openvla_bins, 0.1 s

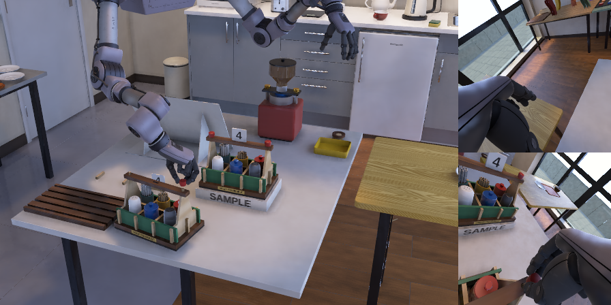R -142 81 1547, 1 91 42, 99 -7 13, 12, tips 15 34 123, 21 58 125, 5 63 125, -12 43 55, -28 40 51. L 376 -361 1824, -17 90 39, -59 -41 70, 96, tips 15 12 123, 26 -105 124, 5 -106 125, -16 -106 122, -40 -102 103. Base. Camera 966, -1 -90 -44

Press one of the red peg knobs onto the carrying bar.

128 128 128 128 128 128 0 128 128 128 128 128 128 128 128 128 128 128 128 128 128 128 128 128 128 128 128 128 255 128 128 128 128 128 128 128 128 128 128 128 128 128 128 128 128 128 128
